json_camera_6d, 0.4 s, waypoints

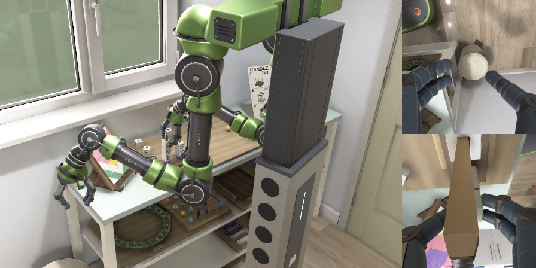R -144 30 1805, -31 92 24, 64 39 -66, 26, tips 0 -21 145, 12 22 146, -12 22 146. L -398 218 1363, -4 87 49, -88 20 -42, 43, tips 0 31 145, 12 -30 146, -12 -30 146. Base. Camera 1075, 3 -87 -49
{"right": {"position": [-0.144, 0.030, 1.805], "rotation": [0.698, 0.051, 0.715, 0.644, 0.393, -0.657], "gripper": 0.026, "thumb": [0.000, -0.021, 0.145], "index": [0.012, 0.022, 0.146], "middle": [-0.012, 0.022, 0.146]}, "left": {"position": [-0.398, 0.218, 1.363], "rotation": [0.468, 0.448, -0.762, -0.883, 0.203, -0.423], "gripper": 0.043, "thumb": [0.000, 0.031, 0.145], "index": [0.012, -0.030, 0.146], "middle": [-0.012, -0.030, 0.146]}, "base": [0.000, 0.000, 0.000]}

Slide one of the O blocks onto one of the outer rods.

{"right": {"position": [-0.144, 0.030, 1.806], "rotation": [0.700, 0.053, 0.712, 0.640, 0.395, -0.659], "gripper": 0.012, "thumb": [0.000, -0.018, 0.144], "index": [0.012, 0.019, 0.144], "middle": [-0.012, 0.018, 0.145]}, "left": {"position": [-0.398, 0.218, 1.363], "rotation": [0.468, 0.448, -0.762, -0.883, 0.203, -0.423], "gripper": 0.043, "thumb": [0.000, 0.031, 0.146], "index": [0.012, -0.029, 0.147], "middle": [-0.012, -0.029, 0.147]}, "base": [0.000, 0.000, 0.000]}
